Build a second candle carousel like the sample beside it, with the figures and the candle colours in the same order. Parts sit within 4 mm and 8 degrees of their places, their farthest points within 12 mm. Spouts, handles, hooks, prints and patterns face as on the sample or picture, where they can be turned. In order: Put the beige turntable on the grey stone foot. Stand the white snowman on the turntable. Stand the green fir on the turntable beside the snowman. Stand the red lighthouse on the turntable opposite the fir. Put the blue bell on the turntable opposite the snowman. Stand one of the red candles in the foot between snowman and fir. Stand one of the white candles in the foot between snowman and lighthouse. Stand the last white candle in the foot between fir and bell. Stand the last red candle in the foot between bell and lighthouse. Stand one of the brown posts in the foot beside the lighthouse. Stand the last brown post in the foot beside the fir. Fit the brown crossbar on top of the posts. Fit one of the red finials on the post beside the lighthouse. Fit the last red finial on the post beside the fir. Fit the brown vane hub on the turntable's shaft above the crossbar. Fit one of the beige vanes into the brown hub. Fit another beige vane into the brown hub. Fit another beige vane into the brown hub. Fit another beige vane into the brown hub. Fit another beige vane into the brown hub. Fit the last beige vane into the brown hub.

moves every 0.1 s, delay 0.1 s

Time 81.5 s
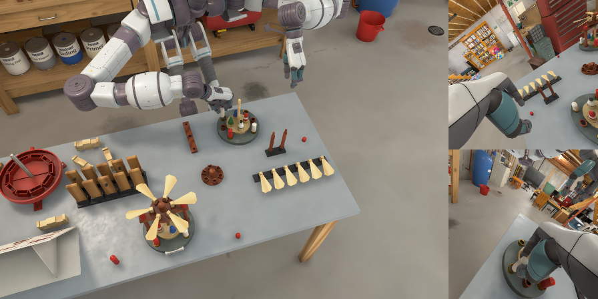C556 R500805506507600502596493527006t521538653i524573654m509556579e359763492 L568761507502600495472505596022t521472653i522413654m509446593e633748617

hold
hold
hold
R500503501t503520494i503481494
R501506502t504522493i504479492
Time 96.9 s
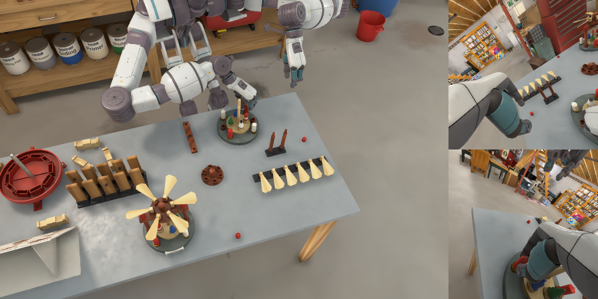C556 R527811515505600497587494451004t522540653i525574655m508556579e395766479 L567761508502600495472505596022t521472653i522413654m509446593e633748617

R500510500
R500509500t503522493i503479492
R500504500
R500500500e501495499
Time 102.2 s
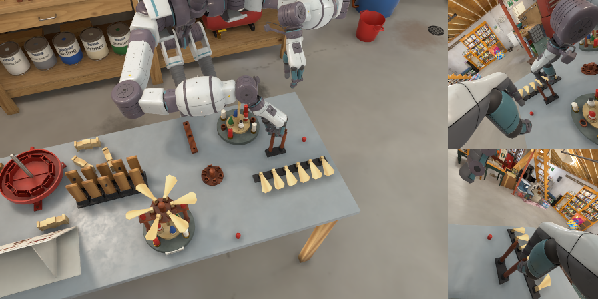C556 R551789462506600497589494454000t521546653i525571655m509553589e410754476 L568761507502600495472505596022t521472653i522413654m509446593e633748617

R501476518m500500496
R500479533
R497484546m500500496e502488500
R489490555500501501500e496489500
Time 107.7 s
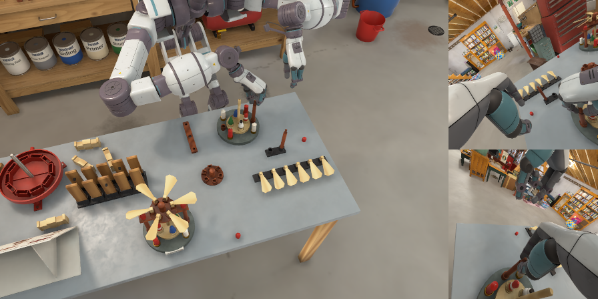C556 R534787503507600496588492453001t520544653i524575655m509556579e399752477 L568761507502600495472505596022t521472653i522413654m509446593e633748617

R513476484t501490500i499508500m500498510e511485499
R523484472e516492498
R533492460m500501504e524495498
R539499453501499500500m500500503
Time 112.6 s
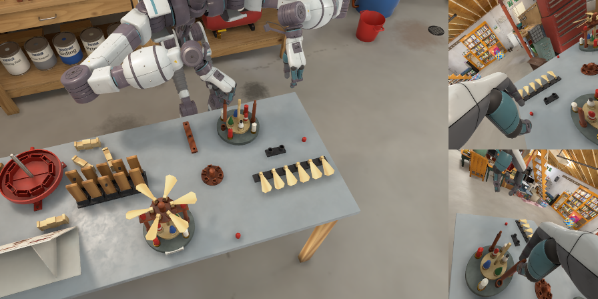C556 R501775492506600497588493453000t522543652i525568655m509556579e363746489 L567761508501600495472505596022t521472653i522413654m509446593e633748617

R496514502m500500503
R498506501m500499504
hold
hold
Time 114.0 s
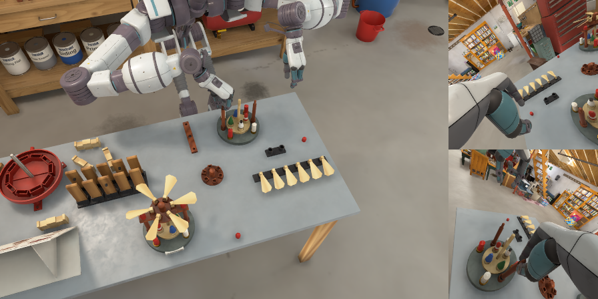C556 R500783491506600498588494453000t522541653i524568656m509555583e360751490 L568761508502600495472505596022t521472653i522413654m509446593e633748617

R500504500
R500504501
R500504502499501501500
R500505503498500501500
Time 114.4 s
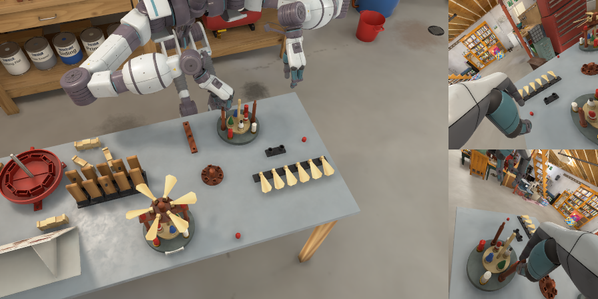C556 R500784491506600498588494453000t522541653i524568656m509555583e360752490 L568761507502600495472505596022t521472653i522413654m509446593e633748617

R501507503498500501500t501505499i501496498m500500501
R501509502i501495498m500501500
R500508501499500500500t501507498i501494498m500501498e500498501
R500506501t501505498i501495498e499498501
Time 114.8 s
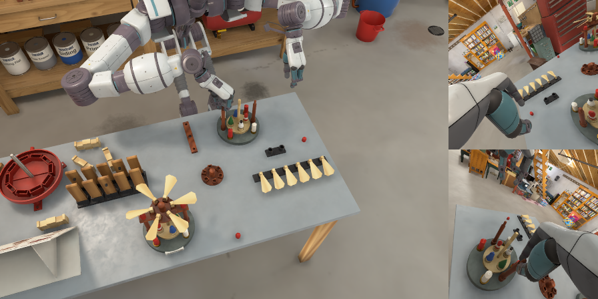C556 R500785492505600495588494452000t522542653i525568655m509555583e361752490 L568761508502600495472505596022t521472653i522413654m509446593e633748617

Rt501504499m500500499
Rm500499502
R500504499
hold
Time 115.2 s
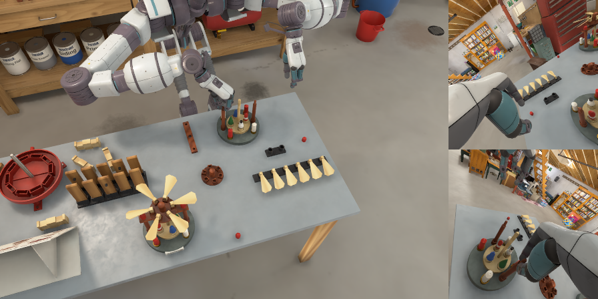C556 R500786492505600495588493453000t522542653i525568655m509555582e361751490 L567761508502600495472505596022t521472653i522413654m509446593e633748617

hold
R500510499m500500502
R500515499
R500519500m500500502
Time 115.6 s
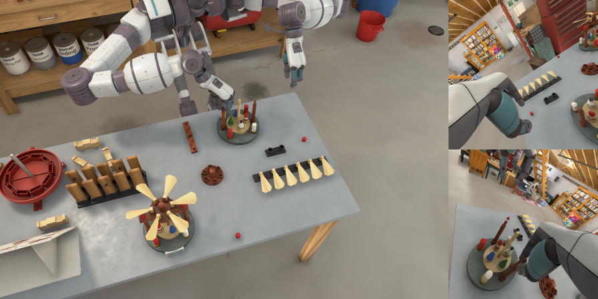C556 R500787492505600494588493453000t522542653i525568655m509555584e361751490 L567761508502600495472505596022t521472653i522413654m509446593e633748617

R500518500m500500502
R500514499
Rt500504499i501494498
R500506499
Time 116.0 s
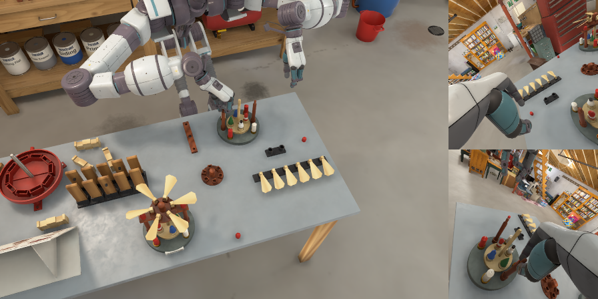C556 R500789492505600494588493453000t522542653i525568655m509554586e361753490 L567761508502600495472505596022t521472653i522413654m509446593e633748617

R500501499
R500501499
hold
Ri501494499
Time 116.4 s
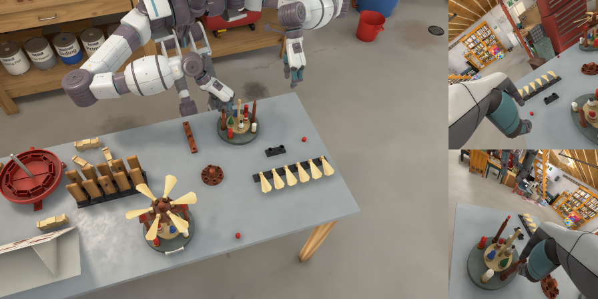C556 R500789492505600495588493453000t521542653i525568655m509555586e361753490 L568761507501600495472505596022t521472653i522413654m509446593e633748617

hold
hold
hold
R500505500
R500508500
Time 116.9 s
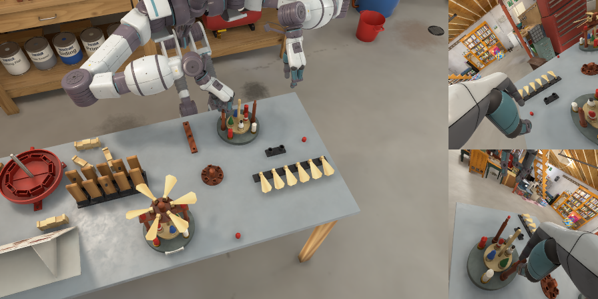C556 R500789492505600495588493453000t521542653i525568655m509555586e361753490 L568761508502600495472505596022t521472653i522413654m509446593e633748617

R500512500
R500516499
R499517499
R499515499
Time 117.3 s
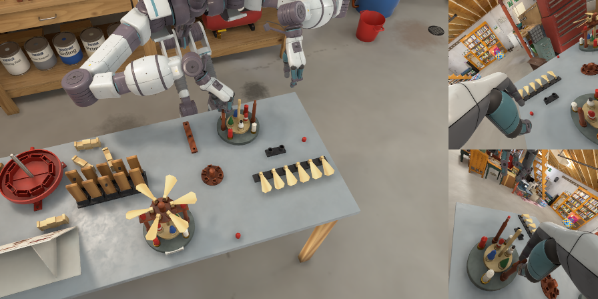C556 R500789492506600494588492453000t521541653i525568655m509555586e361754490 L567761508502600495472505596022t521472653i522413654m509446593e633748617

R499508499
R500495498
R500489499t501508498i501493497
Rt500510498i501492497m500500499
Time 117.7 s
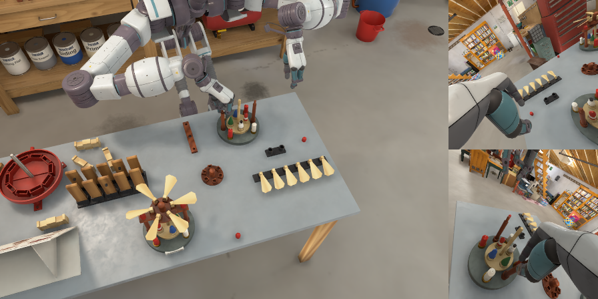C556 R500790492505600495588494453000t522541653i525567655m509555586e361754490 L568762507501600495472505596022t521472653i522413654m509446593e633748617

hold
Rt500505499m500500498
Rt500502500i500499500m500500499
Ri500498500
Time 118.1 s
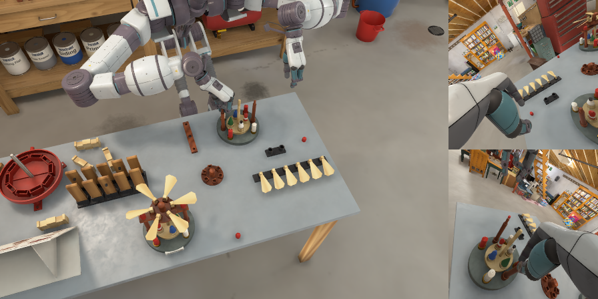C556 R500789492505600495588493453000t522546652i526563653m509555585e361754490 L568761508502600495472505596022t521472653i522413654m509446593e633748617

Rm500500501
Rt499503499
Ri500497499m500500502
Rt500501499i500499500
R500500500t499493501i498511502m500500504
Rt499483501i497521502m500500505
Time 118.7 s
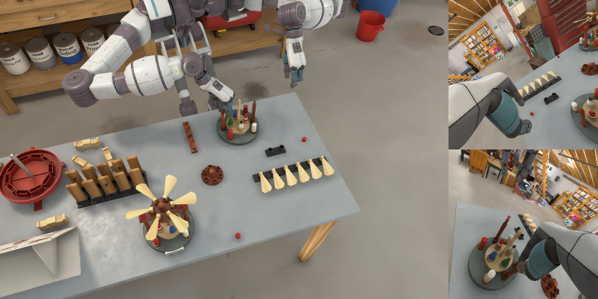C556 R500789492505600495588493453000t522545652i525563654m509554587e361754490 L568761508502600495472505596022t521472653i522413654m509446593e633748617

Rt500481501i497524501m500500506
Rt500486500i498520499
Ri499511499
R500494500
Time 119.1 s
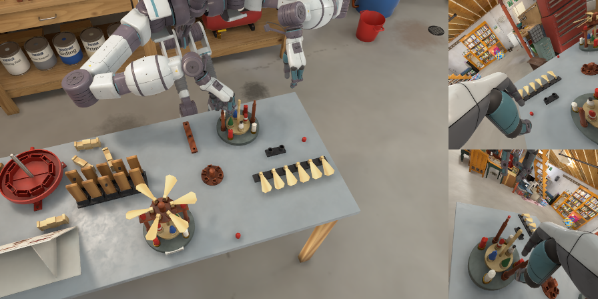C556 R500789492505600495588493453024t521527653i522588655m509554593e361754490 L568761507502600495472505596022t521472653i522413654m509446593e633748617

R500485500e501489499
R500481500
R500483500
R500491500
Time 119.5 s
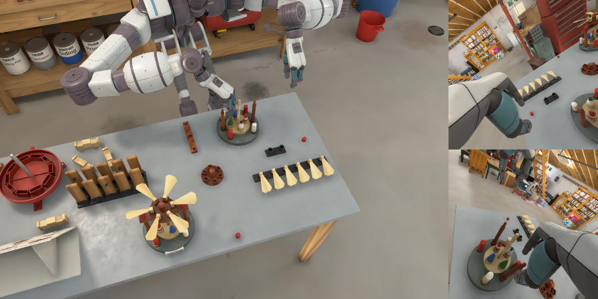C556 R500784492505600495588493453027t521525653i522591655m509554593e361751490 L568761508502600495472505596022t521472653i522413654m509446593e633748617

R501498499
hold
R501502500
hold
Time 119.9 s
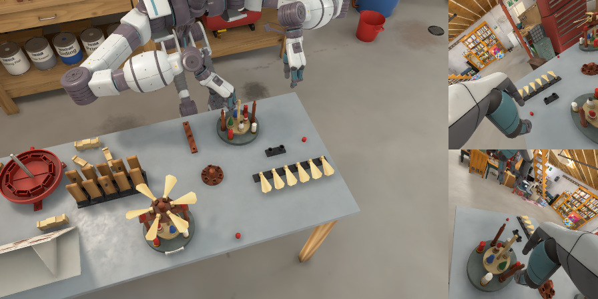C556 R500783492505600495588493452027t521525653i522591655m509554593e362750490 L568761507502600495472505596022t521472653i522413654m509446593e633748617

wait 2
Rt500499500i500502500
Rt500491502i499512502
Rt500477502i499523501
Rt501471500i500533498
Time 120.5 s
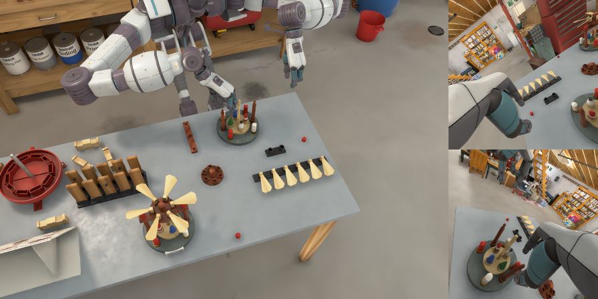C556 R500783492505600495588493453035t521521654i521598656m509554593e362750490 L568761508502600495472505596022t521472653i522413654m509446593e633748617

Rt501471497
Rt500480497i500516497
hold
Ri500503499
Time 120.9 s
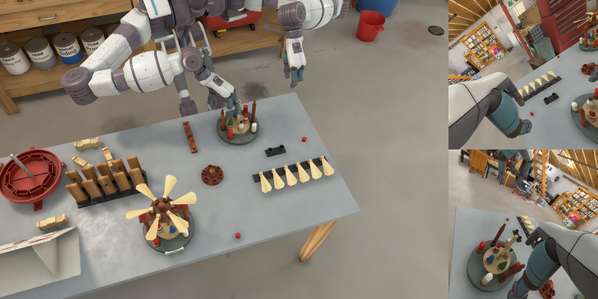C556 R500783492505600495588493453083t522488652i521628653m509554593e362750490 L568761508502600495472505596022t521472653i522413654m509446593e633748617

hold
R496504496500497500500t500503501i500497501
R488510490500493500500t500506502i500494502
R478519483501487499500t500510501i500491502
R469528479501482499500t500511501i500489501
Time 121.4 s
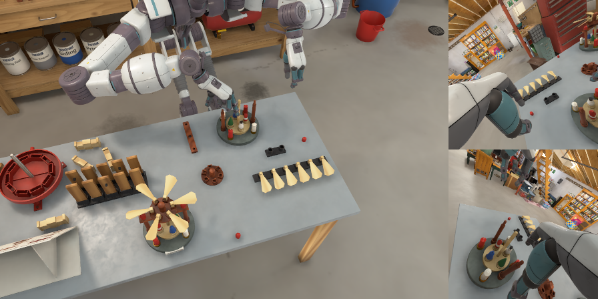C556 R498785490505600495591493458080t521490653i521625654m509554593e359751491 L568761508501600495472505596022t521472653i522413654m509446593e633748617

R462536478501479500500t500511500i500489500
R459541481501478500500t500510500i500490500e462509529
R459543487501478500500t500510500i500490500e465507528
R459544492501479500500t500510499i500489496
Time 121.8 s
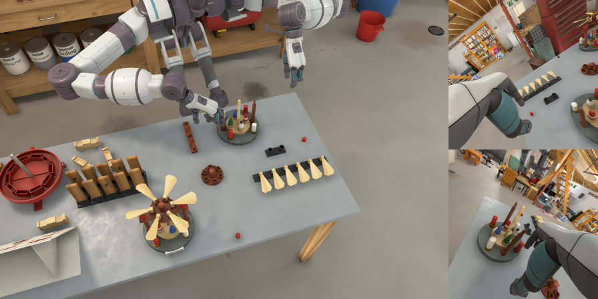C556 R483800482506600497599493486059t522504654i522611655m509554593e343756502 L567761507501600495472505596022t521472653i522413654m509446593e633748617

R463542497501480500500t500510495i500489491
R467539500501483500500t501510489i502490486
R473532502501486500500t502510484i503492484
R478526503501489501500t502507485i502497492
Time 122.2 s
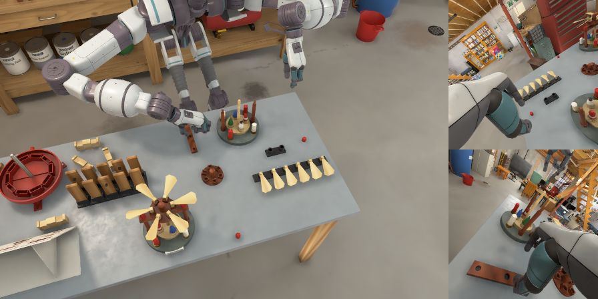C556 R468817481507600500599493512038t522517647i523596643m509554593e333759511 L567761507501600495472505596022t521472653i522413654m509446593e633748617

R485519503500492501500t501505490i501496495
R490513503500495501500t501505495i500500501
R494507502t500506498i500497500m500500498
Rt500499500i500500499m499500500
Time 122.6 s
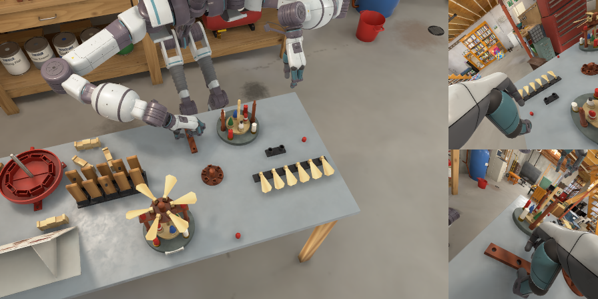C556 R462824482506600501597494522028t524525634i524593637m509554593e331761515 L568761508501600495472505596022t521472653i522413654m509446593e633748617

Rt500497502i500500499
Rt500501501i500497499m500500499
Rt500500499i500500499m501500500
Rt500501500
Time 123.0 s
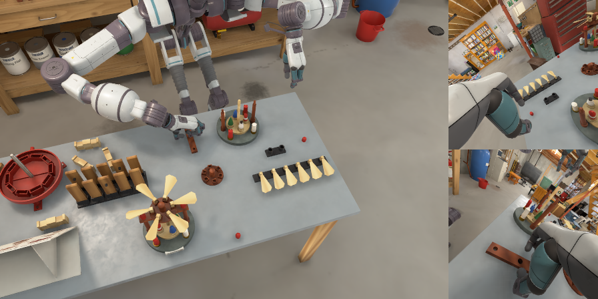C556 R462824482506600501597494522027t524525635i524591636m508554592e330761515 L568761508502600495472505596022t521472653i522413654m509446593e633748617

Rt500500499i500500499m500500501
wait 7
R500501500
hold
hold
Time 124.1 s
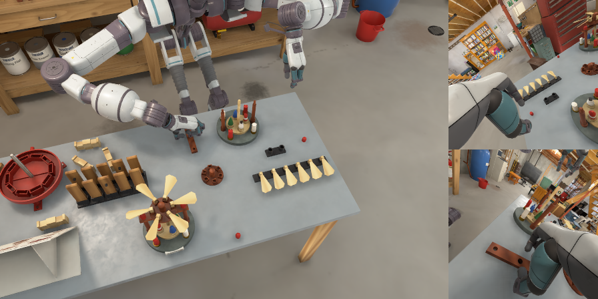C556 R462824482506600501597494522026t524526634i525590635m509554593e330761515 L568761508502600495472505596022t521472653i522413654m509446593e633748617

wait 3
R500503499t500504500i500497500
R501506498t500505500i501495500
R501509498
R501510499t500503500i501495500
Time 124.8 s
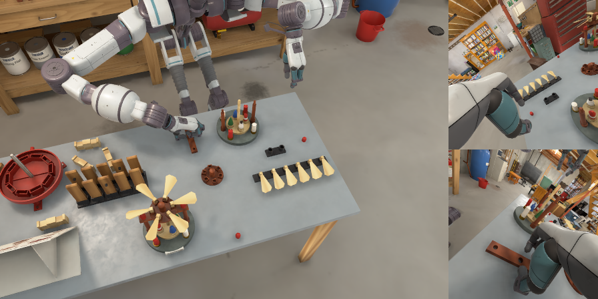C556 R462826482506600501597494522021t524529634i525587635m509554593e331761515 L568761508502600495472505596022t521472653i522413654m509446593e633748617

R500510500i500495500
R500508500i500495500
R500505500t500502499i500495500
R500503500t500503499i501495500
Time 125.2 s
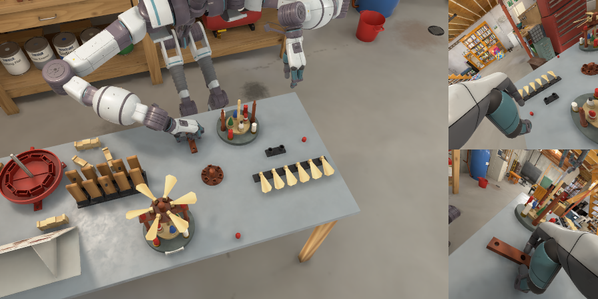C556 R462829481506600501597494522016t524532634i526581635m509554593e331763514 L568761508502600495472505596022t521472653i522413654m509446593e633748617

Rt500504500i501495500
Rt500499500i500499500
Rt500502499i500497498m500500499
R500499500t501506498i501494497m500499496
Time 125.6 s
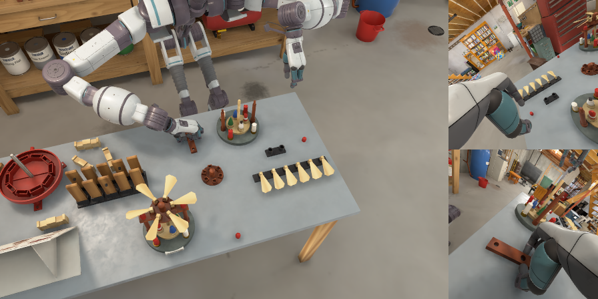C556 R462830482506600501597494522013t524533633i526579636m509554593e331763514 L568761508502600495472505596022t521472653i522413654m509446593e633748617

R503489500500502500500t501509497i502492496e499492499
R507476502500505500500m500500496
R516463505500513500500t501509497i502490496m500500496
R524457508500520500500i501490496m500500496
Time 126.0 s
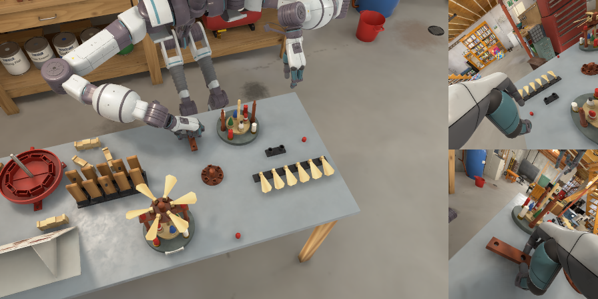C556 R464824482506600501598494517011t524535633i527578635m509554588e331760514 L567761507502600495472505596022t521472653i522413654m509446593e633748617

R530452509500525500500m500500496
R533449509500527500500m500500496
R533448510500529499500
R534449510499529499500m500500496e527487475
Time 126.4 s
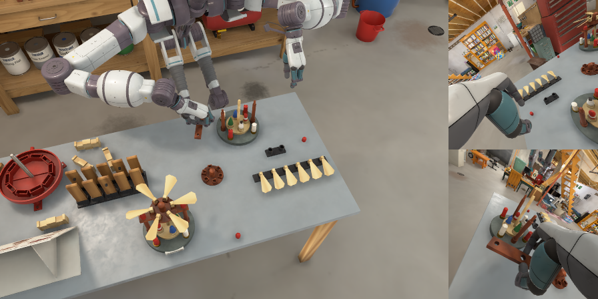C556 R476804485505600499598494482011t525535633i526578635m509554583e334757510 L568761508502600495472505596022t521472653i522413654m509446593e633748617

R534451510499530499500
R536455510500530500500
R537463511500531500500m500501498
R538471511500532500500
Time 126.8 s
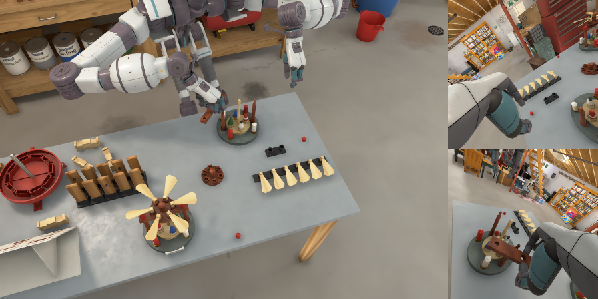C556 R490785489506600497583493444011t525535633i526578635m509554580e348752498 L567761508502600495472505596022t521472653i522413654m509446593e633748617

R537477511500532500500e573481462
R536481511500530501500e577477467
R532488510500527501500
R529495509500524501500
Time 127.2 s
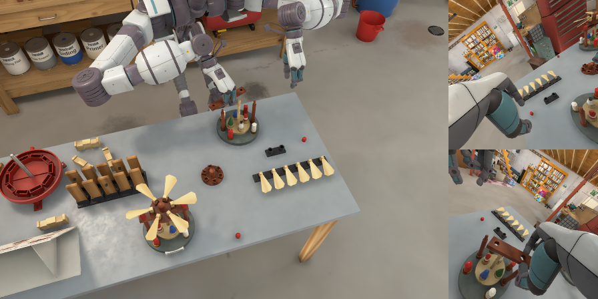C556 R504775494505600495552493415011t525535633i526578635m509555579e375745483 L568761507502600495472505596022t521472653i522413654m509446593e633748617

R523503507500519501500e552484488
R518505505500515502500e540477493
R511505503500511501500e526476498
R507504503500507501500e516482499
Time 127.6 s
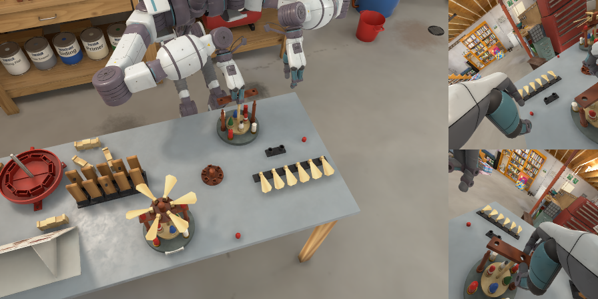C556 R513776496503600495528494404011t525535633i526578635m509555579e397738478 L568762507502600495472505596022t521472653i522413654m509446593e633748617

hold
R501501500
R500501500500500500500
hold
